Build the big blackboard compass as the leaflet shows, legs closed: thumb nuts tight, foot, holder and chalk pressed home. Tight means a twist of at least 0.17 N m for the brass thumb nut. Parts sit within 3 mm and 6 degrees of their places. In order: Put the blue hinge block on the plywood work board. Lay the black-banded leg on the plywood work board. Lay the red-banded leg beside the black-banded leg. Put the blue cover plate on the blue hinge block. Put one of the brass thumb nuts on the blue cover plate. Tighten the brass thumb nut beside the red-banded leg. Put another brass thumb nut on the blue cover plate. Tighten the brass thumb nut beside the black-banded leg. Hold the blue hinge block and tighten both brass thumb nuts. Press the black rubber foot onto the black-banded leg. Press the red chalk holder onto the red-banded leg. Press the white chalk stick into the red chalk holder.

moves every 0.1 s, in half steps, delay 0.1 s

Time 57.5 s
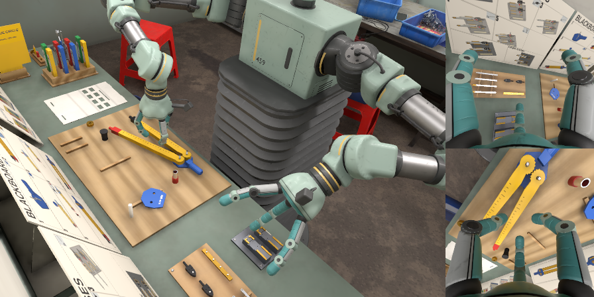C542 R468673454498600506450505413054t500464649i530517649m470517648e436590508 L529637347425557466434429525142t500582647i571459647m429459647e643607371

Rt500465496i531518496m469518496
Rt500481496
Rt500492498
Rt500497499
hold
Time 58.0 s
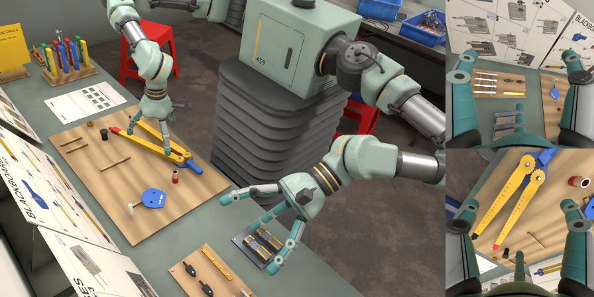C542 R468673454498600506450505413142t500418647i570541647m430540647e436590507 L529637347425557466434429525142t500582647i571459647m429459647e643607371

R501496498498502499500t500508500i496497500m505497500
R501498487499512502500t500513500i490494500m510494500
R501498468500526504500t500512500m510494500
R505500439500546507500t500509499i491495499m509495499
R507498414501562510500t500506500i491495500m509495500
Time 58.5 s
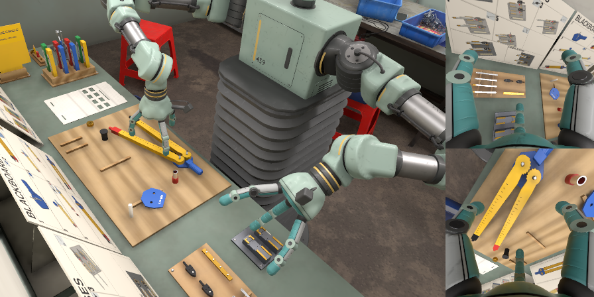C542 R468673451498600506443504418123t500431647i561535647m440535647e438590503 L529637347425557466434429525142t500582647i571459647m429459647e643607371

R511500396500574512500t500505500i491495500m510494500
R511498389499580513500t500505500i490494500m510494500
R511498386498584515500t500506500i491495500m510494500
R510500388498584515500t500507500i491495500m509495500
R510500388497582517500t500508500i496498500m504498500
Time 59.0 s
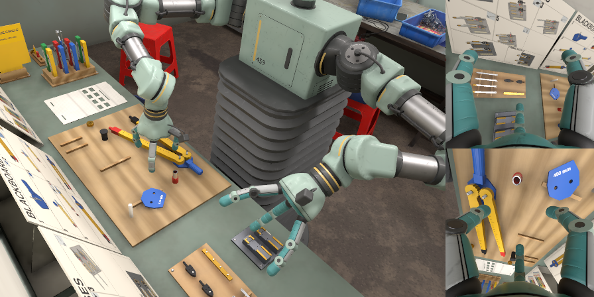C542 R470673431494599509411498454097t500439647i548528647m453527647e444593486 L529637347425557466434429525142t500582647i571459647m429459647e643607371

R510502395496576514500t500509500i496498500m503498500
R508508413496564514500t500509500i497498500m502499500
R505514437496548510500t500501500i494496499m507496499
R503518466496528507500t500501500i499500500m501500500
R501516487498512503500t500505499i495497499m505497499
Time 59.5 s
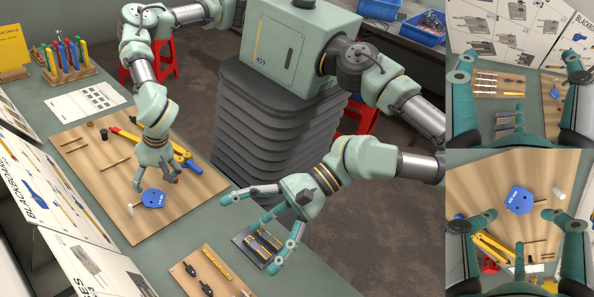C542 R471675409489599513401488506078t500450647i540523647m461522646e459598467 L529637347425557466434429525142t500582647i571459647m429459647e643607371

Rt500503500i501500500m498501500
Ri501500500
hold
hold
hold
hold
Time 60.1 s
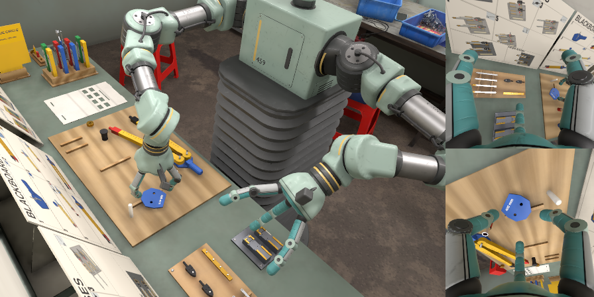C542 R471677408488599512401487509077t500453647i540523647m460523646e459599466 L529637347425557466434429525142t500582647i571459647m429459647e643607371

R501510503t500501500i499500500
R503524502498498499500
R503548502t500501500
R505562503
R503564502e509556496
R503554502
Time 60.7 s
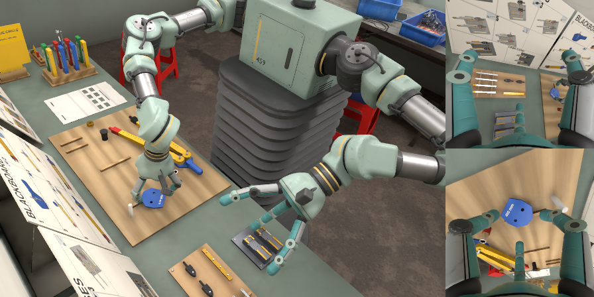C542 R472683408489599512401488509076t500453647i540523647m460523646e460603466 L529637347425557466434429525142t500582647i571459647m429459647e643607371

R499536502
R501524503
hold
hold
hold
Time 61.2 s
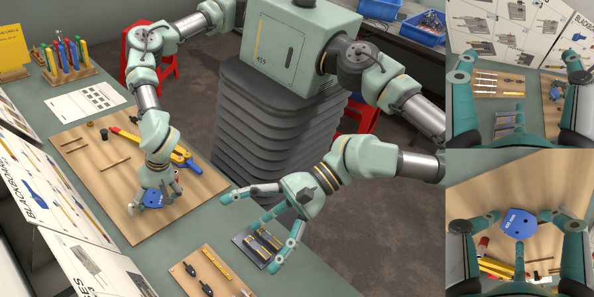C542 R473690407490599511401489508075t500455646i540523647m460523646e461610465 L529637347425557466434429525142t500582647i571459647m429459647e643607371

R495510504501500503500t500504496i496498497m504498498
Rt500509492i490494488m510494489
Rt500514488i489493487m512493487
Rt500512493i497498498m504498498
Rt500508500i497498504m503498504
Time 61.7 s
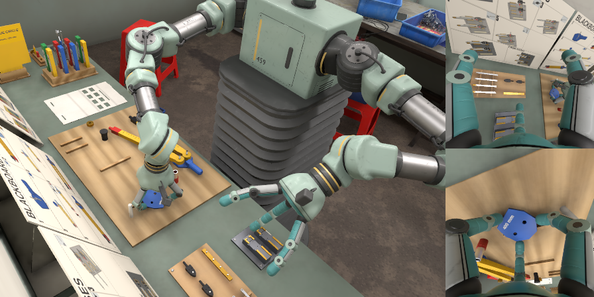C542 R472692407490599511401489508056t500464637i531518636m469519636e461610466 L529637347425557466434429525142t500582647i571459647m429459647e643607371

Rt500500505
Ri497498502m503498502
R498498506
R498488506
R500460507t500502499i496497497m504497497
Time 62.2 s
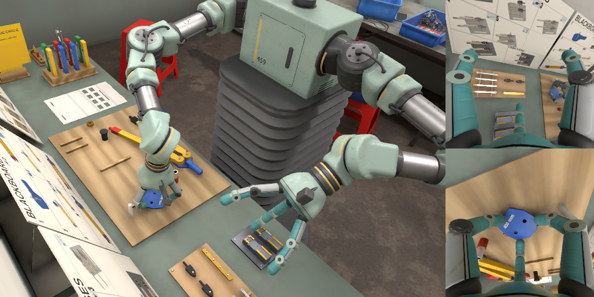C542 R472691407489599511401488508054t500466640i530518641m469519641e461610465 L529637347425557466434429525142t500582647i571459647m429459647e643607371

R504430512t500503497m504497497
R512404526t500504496i495497497m504497497
R519398548t500505497m505497498
R528404572i494497498m506496498
R533414590500502500500t500506498i493496497m507495497
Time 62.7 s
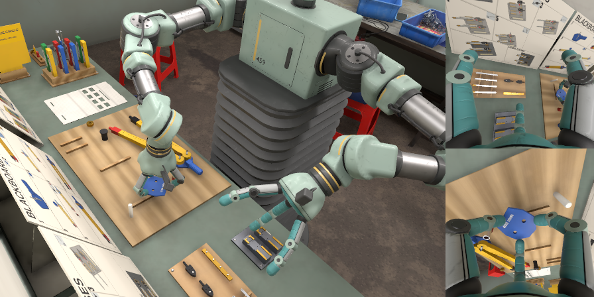C542 R473678411489599511401488508053t500465638i530517640m470518640e457600468 L529637347425557466434429525142t500582647i571459647m429459647e643607371

R535430593500512500500t500507498i492495497m508495497
R533444587497528501500t500508497i491495496m509494496
R527466567493554503500t500509497i490494496m510493496e475498536
R518486550491578506500e476524530
R514504535489598507500e482540522
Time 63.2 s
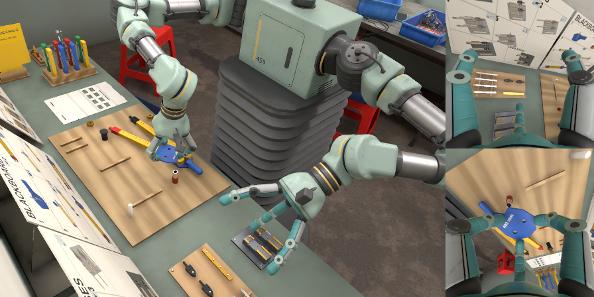C542 R480664427489599510403487521053t500465639i530517640m470518640e449590479 L529637347425557466434429525142t500582647i571459647m429459647e643607371

R511510528489606507500e483546520
R508514524487610506500 Le497506498
R508514524487612506500
R508514524489614507500
R510512525489612507500
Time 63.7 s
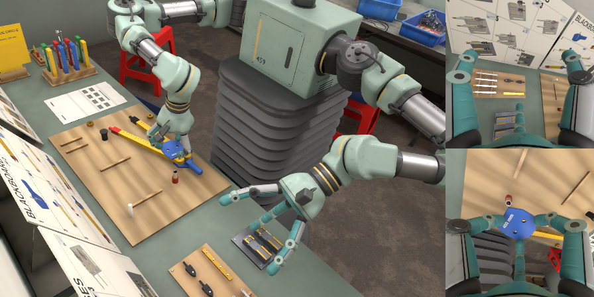C542 R482666433492599509444488582053t500465639i530517640m470518640e445600484 L529637347425557466434429525142t500582647i571459647m429459647e643607371

R508512524490612505500
R508514524490612505500
R508514524490614505500
R510514525490612505500
R508514524491612504500
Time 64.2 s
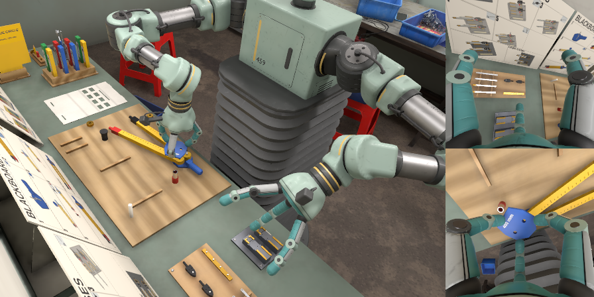C542 R484669438494600507521495598053t500465639i530517640m470518640e444610488 L529637347425557466434429525142t500582647i571459647m429459647e643607371

R508514524491612504500
R508512524492614502500
R508512524492614502500e501546522
R508514524492614502500e498532522
R508514524493612500500e496520521
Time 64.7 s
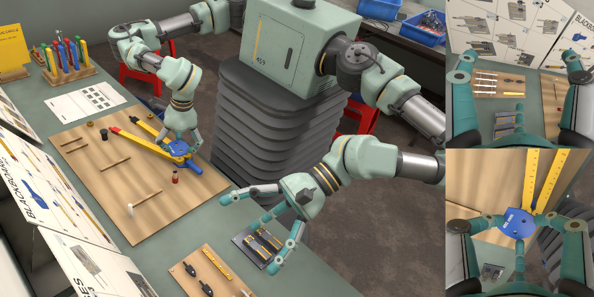C542 R486672442496600504586501551053t500465639i530517640m470518640e443621493 L529637347425557466434429525142t500582647i571459647m429459647e643607371

R510514525493612500500e496520521
R508514524494612498500e499524521
R508514524494612498500e497524524
R507514523497606498500e498524522
R506520520497590498500e502530520
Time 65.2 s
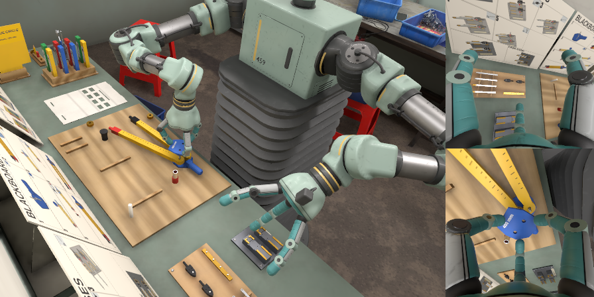C542 R488676447499600501594502466053t500465639i530517640m470518640e442627499 L529637347425557466434429525142t500582647i571459647m429459647e643607371

R506526516498568499500
R504526509497542501500
R503522507e502514508
hold
hold
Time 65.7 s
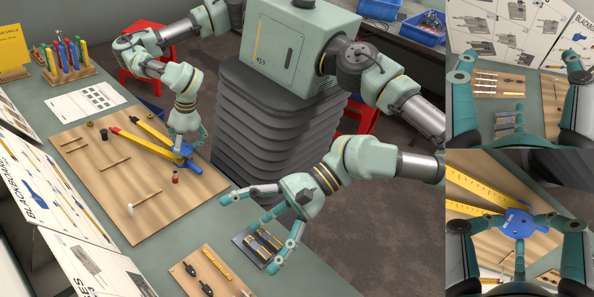C542 R489681449499600500573501432053t500465639i530517640m470518640e443631501 L529637347425557466434429525142t500582647i571459647m429459647e643607371

Rt500509496i491493496m509492496
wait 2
R501500503498498499500
R502500501498494496500
R503504502498492496500
R502506501
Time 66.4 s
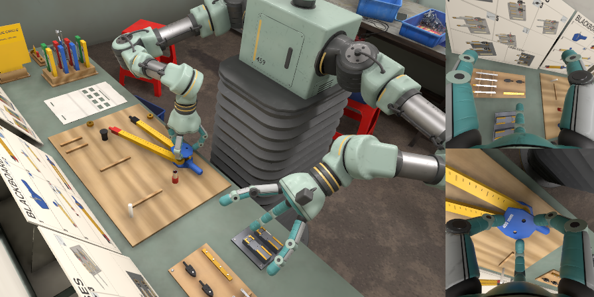C542 R489682449500600499575499433053t500464639i530517640m470517640e443632502 L529637347425557466434429525142t500582647i571459647m429459647e643607371

R501510503
R501510503
R501510503
R501510503
R501512503
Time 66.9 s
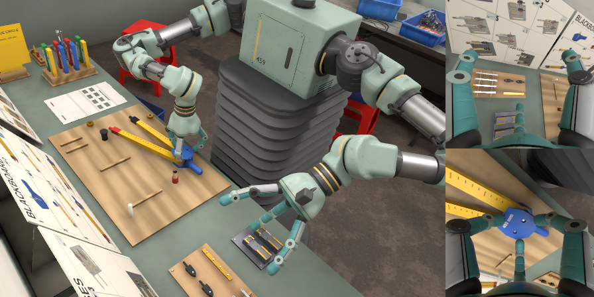C542 R489684449501600499576499435053t500464639i530517640m470517640e443633502 L529637347425557466434429525142t500582647i571459647m429459647e643607371

R500512504
R500510504
hold
R501500503
R501498503
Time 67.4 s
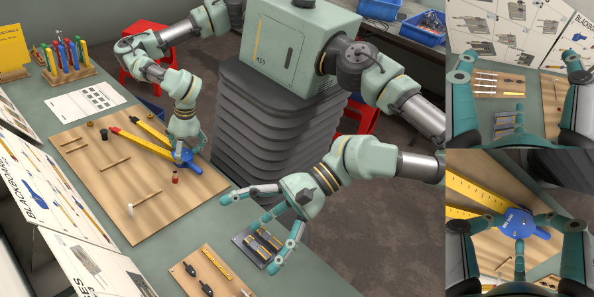C542 R489686449501600499576498435053t500464639i530516639m470517640e444634503 L529637347425557466434429525142t500582647i571459647m429459647e643607371

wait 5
Rt500506498i495496498m505495498
Rt500501500i499500500m501500500
Rt500500501i501501502m499501502
Rt500498503i502501504m498501504
Ri502501503m498501503
hold
hold
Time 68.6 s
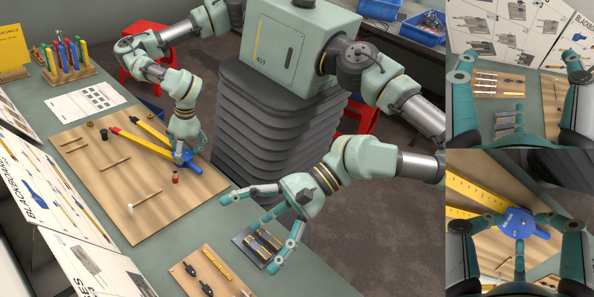C542 R489686449501600499576499435058t500463642i532518643m468519643e444634503 L529637347425557466434429525142t500582647i571459647m429459647e643607371

hold
R501494503
R501486503m500500501
R501470503t500499500i501500501
R499448502t500498501i500500499m500499500
R501434503i501501500m499500499
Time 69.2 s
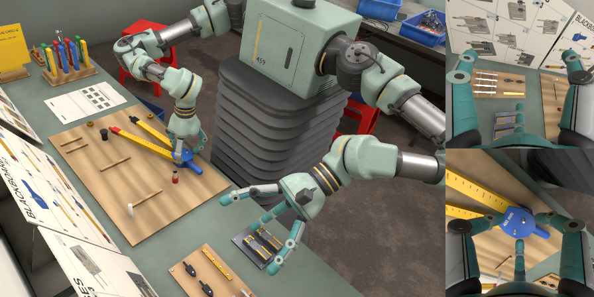C542 R489685449501600499576499435059t500462642i532518643m468519644e443633503 L529637347425557466434429525142t500582647i571459647m429459647e643607371

R499434502i502502500m498501499
R501452503t500499500i502502500
R501472503i502501500
Rm499501500
hold
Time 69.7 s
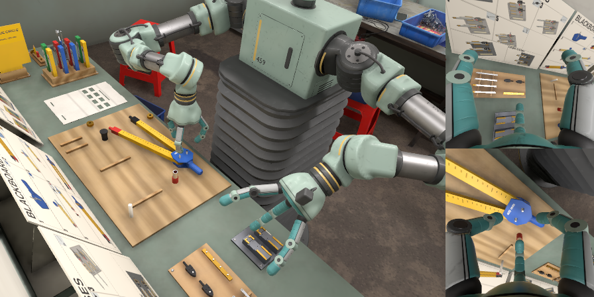C542 R489674449501600499576498435063t500460643i534520643m466519643e442626500 L529637347425557466434429525142t500582647i571459647m429459647e643607371

hold
Ri501501500
Rt500495502i505503502m495503502
Rt500482506i515509506m484509506
Rt500471506i527516505m473516505
Rt500465501i526515502m474515502
Rt500477498i521512498m479512498
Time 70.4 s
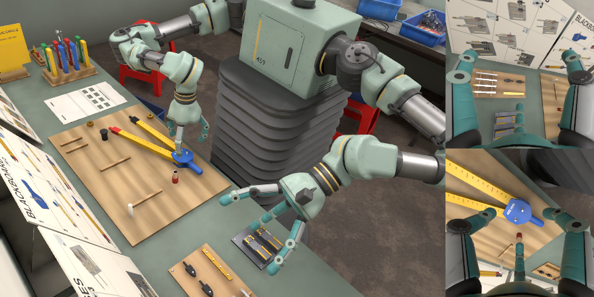C542 R489674449501600499576499435111t500436649i555532649m445532649e442626500 L529637347425557466434429525142t500582647i571459647m429459647e643607371

hold
Rt500496499
hold
Ri501501500
Rt500504500i498499500m502499500
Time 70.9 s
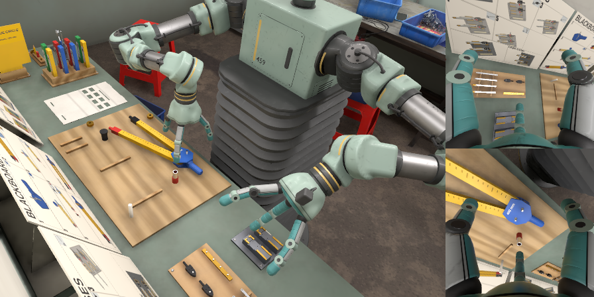C542 R489674449501600499576499435142t500418647i570540647m430541647e442626500 L529637347425557466434429525142t500582647i571459647m429459647e643607371

R489498507500502500500t500513500i490494500m509495500
R473498513500504500500i490494500m510494500
R443498526500510500500t500510499i491495499m509495499
R416498539500514500500t500506500i491495500m509495500
R393498549500518500500t500505500i490494500m510494500
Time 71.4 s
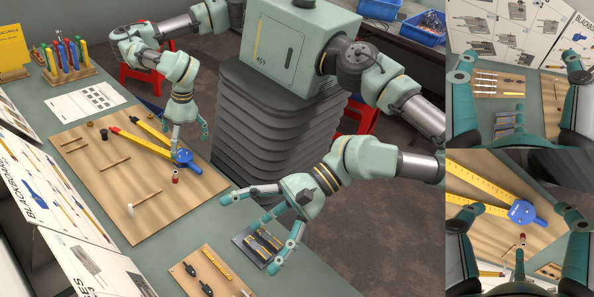C542 R486674450501600499575499433122t500431647i560534647m440535647e440626504 L529637347425557466434429525142t500582647i571459647m429459647e643607371

R380496554500520500500t500505500i490494500m510494500
R375496556499522502500t500506500i490494500m510494500
R375496556499522502500t500507500i490494500m510494500
R375498556501522503500t500508500i490494500m510494500
R375498556502522501500t500509500i490494500m510494500
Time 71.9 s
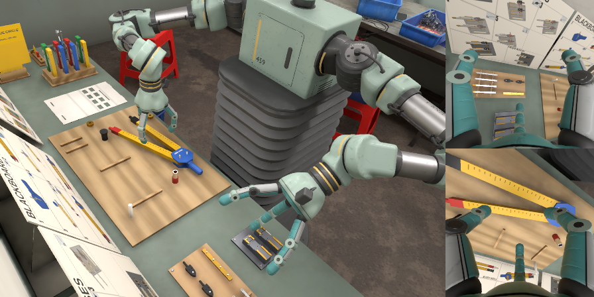C542 R459673462501600499563499422090t500441647i544525647m456525647e435622531 L529637347425557466434429525142t500582647i571459647m429459647e643607371

R375498556502522501500t500509500i490494500m510494500
R373498555500522500500t500509500i489494500m511494500
R375498556500520500500t500511500i489494500m511494500
R375498556500520500500t500512500i490494500m510494500
R375498556501520503500t500512500i495497500m505497500
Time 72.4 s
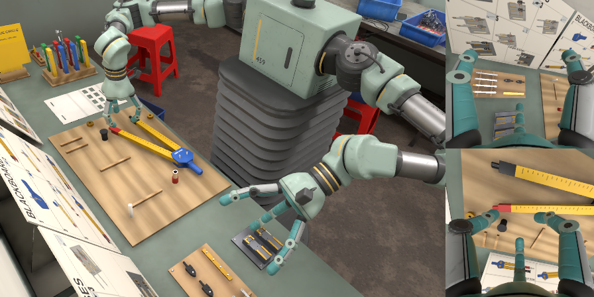C542 R436674472501600499552499414060t500455647i530517647m470517647e435618543 L529637347425557466434429525142t500582647i571459647m429459647e643607371

R378498555501522503500t500512500i496498500m504498500
R392504547501520503500t500504500i497498499m503498499
R413510540502516501500t500508497i487493495m513493495
R443516526t500505500i499500500m501500500
R469516516t500507499i494497498m506497498
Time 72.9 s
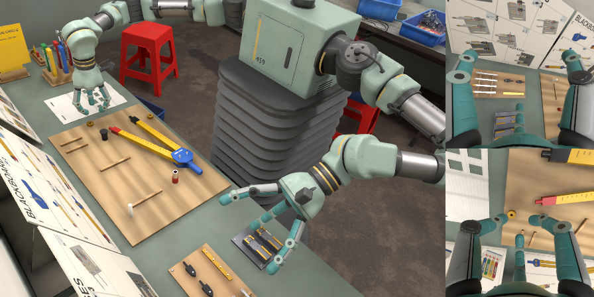C542 R410675483501600500538500408031t500471645i518510645m482510645e436616549 L529637347425557466434429525142t500582647i571459647m429459647e643607371

R490512505499502502500t500498501i506503502m494503502
Rt500500501
R502500501
Rm498501501
hold
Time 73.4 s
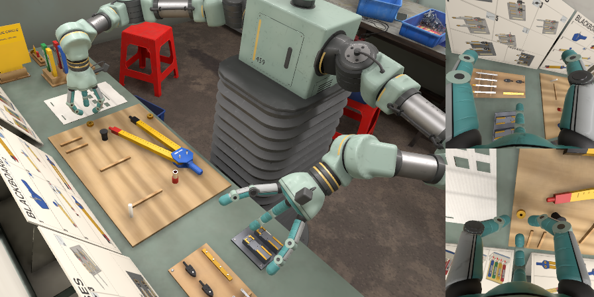C542 R407677484500600500537500407036t500473647i522513646m478513646e436617549 L529637347425557466434429525142t500582647i571459647m429459647e643607371

hold
R502508501t500505500i496498500m504498500
R503520499
R504538498t500501500i499500500m501499500
R505552496t500505498i494497498m507496497
R502556497t500501500i499499500m501499500
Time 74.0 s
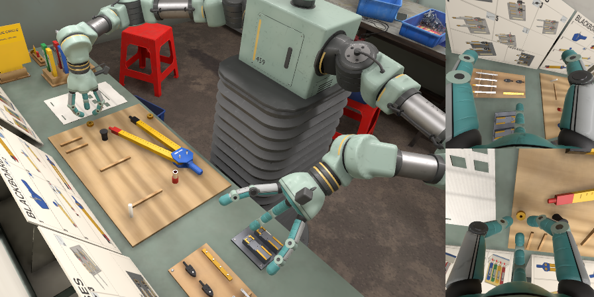C542 R408680484500600500537500407029t500478647i520511646m480512647e436618549 L529637347425557466434429525142t500582647i571459647m429459647e643607371

R503554499
R502538501
R502524501
hold
hold
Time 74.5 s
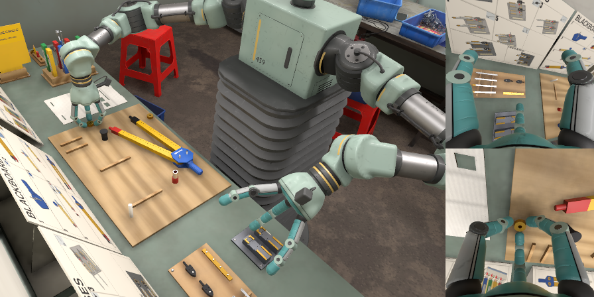C542 R408690484500600500537500407026t500479647i518510646m481510647e437624547 L529637347425557466434429525142t500582647i571459647m429459647e643607371

hold
R502498501t500505500i497499500m504498500
Ri496498500
Rt500506500m505498500
Ri496498500m504498500
Rt500502499i498499499m503498499
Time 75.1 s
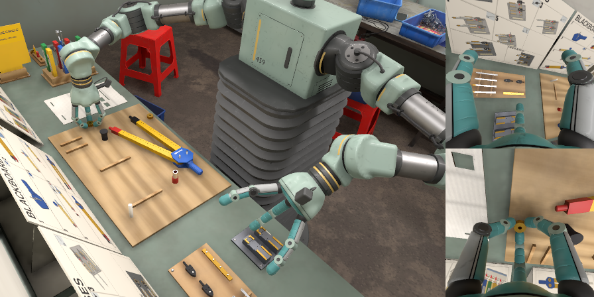C542 R408691483500600500537500407019t500484647i516509647m484509647e437624547 L529637347425557466434429525142t500582647i571459647m429459647e643607371

Rt500506496i493496496m508495495
R502496501t500510494i488493493m513493492
R502490501t500511495i488493493m513492492
R502478501
R502454501500498500500i488493494
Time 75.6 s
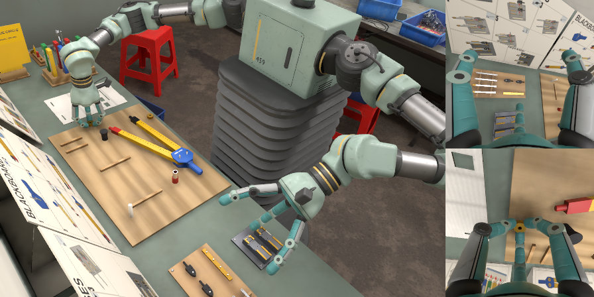C542 R408690483500600500537500407016t500485646i514508646m486508646e437624548 L529637347425557466434429525142t500582647i571459647m429459647e643607371

R504432500500494500500
R517424496500478500500
R531430489500458500500
R548452481500432500500
R559474474500410500500
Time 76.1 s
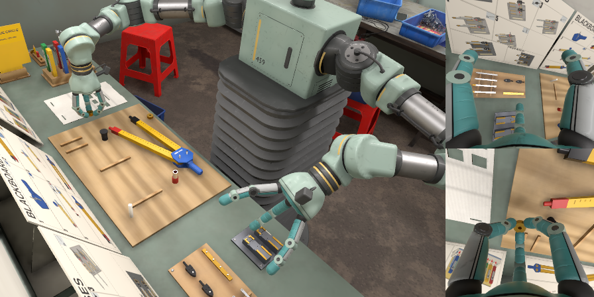C542 R412677482500600499554500416016t500485646i514508646m486508646e436617548 L529637347425557466434429525142t500582647i571459647m429459647e643607371

R570490471500398500500
R575496467500392500500
R575496467500390500500
R575498467500390500500
R575498467500390500500
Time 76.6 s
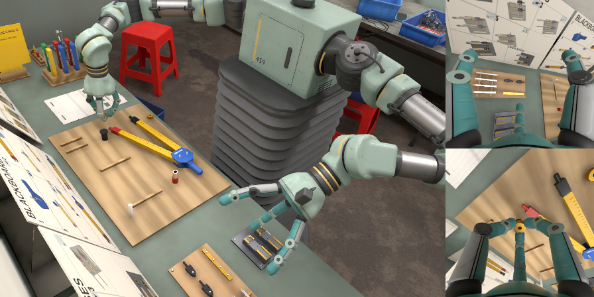C542 R426676475500600500597500477016t500485646i514508646m486508646e435614545 L529637347425557466434429525142t500582647i571459647m429459647e643607371

R575498467500390500500
R574498469500390500500
R572498468500390500500
R574498469501392498500
R575496467500390500500
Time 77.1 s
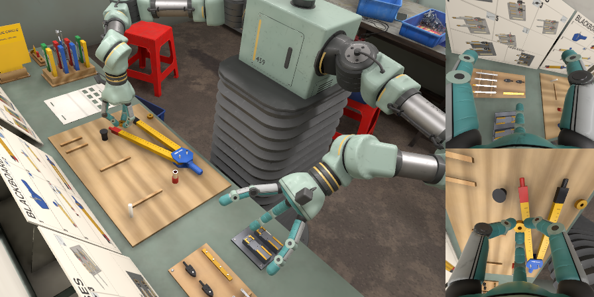C542 R440676468500600500588500547016t500485646i514508646m486508646e434612540 L529637347425557466434429525142t500582647i571459647m429459647e643607371

R575496467500390500500
R574496469500390500500
R574498469500392500500i489492494m511491494
R572498468500392500500
R572498468498390499500
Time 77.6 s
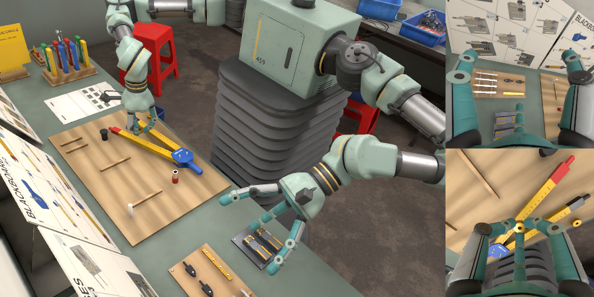C542 R455676461500600500529500596016t500485646i514508646m486508646e433609529 L529637347425557466434429525142t500582647i571459647m429459647e643607371

R574498469500390500500
R574498469500390500500
R574496469500390500500
R574496469500390500500
R574498469501392498500
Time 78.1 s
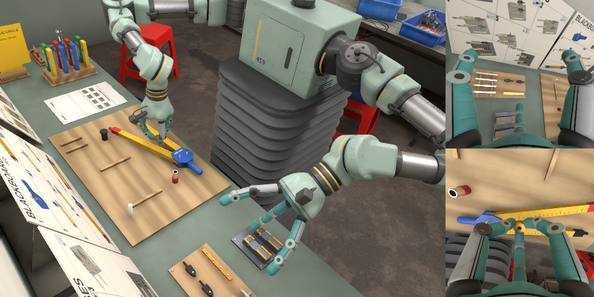C542 R472676453500600500445500583016t500484646i514508646m486507646e435604511 L529637347425557466434429525142t500582647i571459647m429459647e643607371

R571500469500394500500
R568502472498398499500
R557508477498414499500
R544516483498436499500
R524520492500462500500
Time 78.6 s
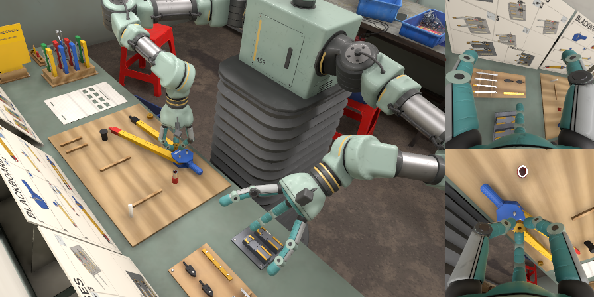C542 R485677447500600500406500533016t500484646i514508646m486507646e438601499 L529637347425557466434429525142t500582647i571459647m429459647e643607371

R511518498
R502512501
hold
R501500503
hold
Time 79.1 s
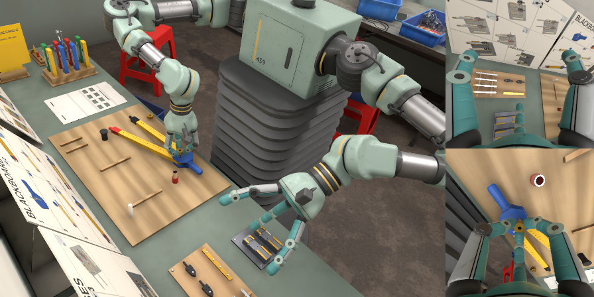C542 R487680446500600500402500522016t500484646i514508646m486507646e440602495 L529637347425557466434429525142t500582647i571459647m429459647e643607371

hold
R501498503
R499500502501500498500m512493493
R499504502
R499508502
R501510503
R501512503
R501510503
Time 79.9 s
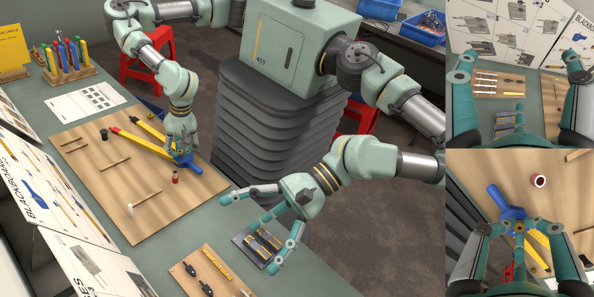C542 R487682446501600500403501522016t500484646i514508646m486508646e440604495 L529637347425557466434429525142t500582647i571459647m429459647e643607371

hold
hold
hold
Rt500508496i492495496m509494496
Rt500503499i497498499m503498499
Rt500499500i501500500m499500500
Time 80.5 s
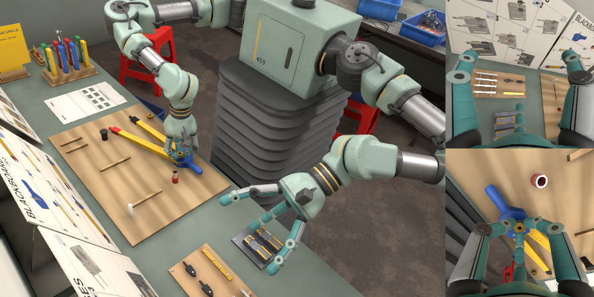C542 R487683446501600500403500522016t500484646i514508646m486508646e440605495 L529637347425557466434429525142t500582647i571459647m429459647e643607371

Rt500498500i502501500m498501500
Rt500497499i503501499m498501499
Rm498501499
Rt500498500
Rt500498501i501501501
Rm499501501
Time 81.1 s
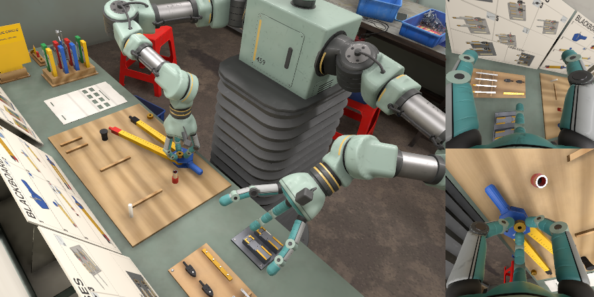C542 R487683446501600500403500522024t500480647i518510646m483510646e440605495 L529637347425557466434429525142t500582647i571459647m429459647e643607371

R499492502
R498484503t500499500
R498478503
R500476504499500502500
Ri500501500
R501490503
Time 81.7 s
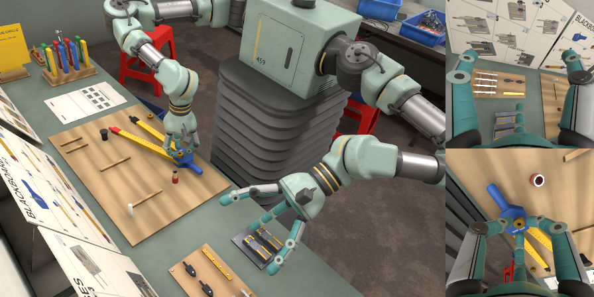C542 R486680446500600500403500522026t500478647i518510646m482511647e440603495 L529637347425557466434429525142t500582647i571459647m429459647e643607371

hold
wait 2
Rt500506500i493496500m505497500
Ri492495500
Rt500506500i496497500m505497500
Rt500506500i496497500m505497500
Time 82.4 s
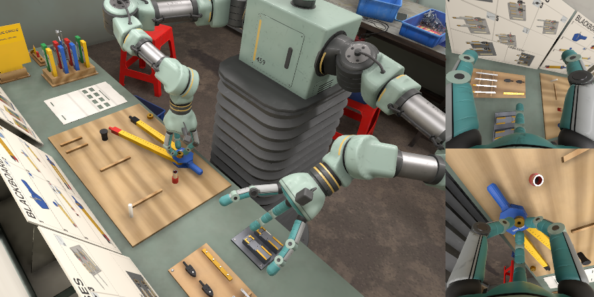C542 R486680446500600500403500522018t500483647i514508647m485509647e440602495 L529637347425557466434429525142t500582647i571459647m429459647e643607371

Rt500503498i496498498m504498498
Rt500509496i488493494m511494494
Rt500503499i497498498m503498498
Rt500506498i494497497m507496497
hold
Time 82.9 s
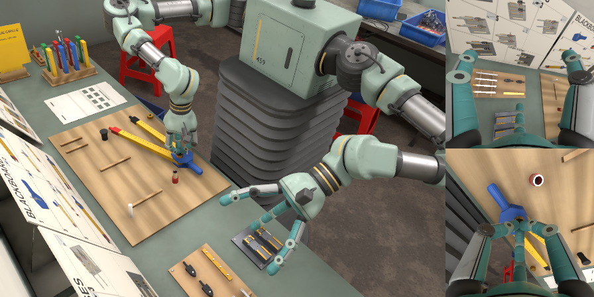C542 R486680446500600500403500522000t500492645i506504644m493504644e440602495 L529637347425557466434429525142t500582647i571459647m429459647e643607371

Rt500497502i503502503m497502503
R501502503
R502510504i503502502m497502502
R501514506500524500500
R501512506500568500500
R501510506500610500500
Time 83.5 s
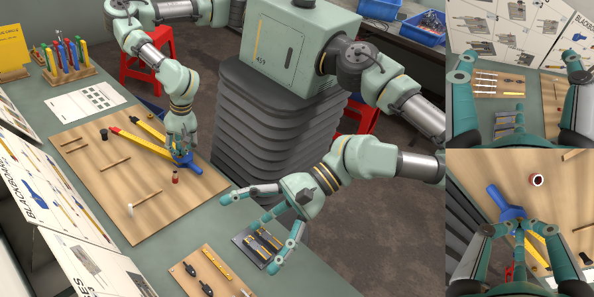C542 R486680446500600500404500528006t500488647i510505646m491506646e440603495 L529637347425557466434429525142t500582647i571459647m429459647e643607371

R502508504500634500500
R501508503498642499500
R501508503498644499500i500502501
R501508503498644499500
R501508503500644500500m499499501
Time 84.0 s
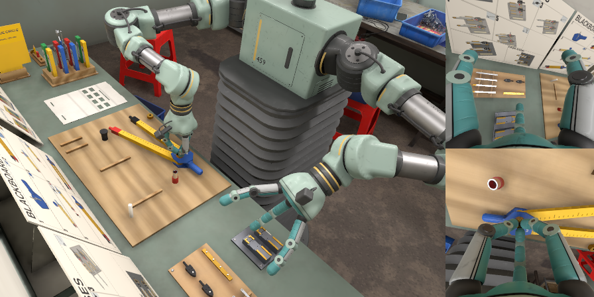C542 R487681446500600500475500597006t500488647i510505646m491506646e440613498 L529637347425557466434429525142t500582647i571459647m429459647e643607371

R501508503500644500500
R501508503500644500500i501502501m498499501
R501508503500644500500
R500510504500644500500m498499502
R500508504500646500500i501503502
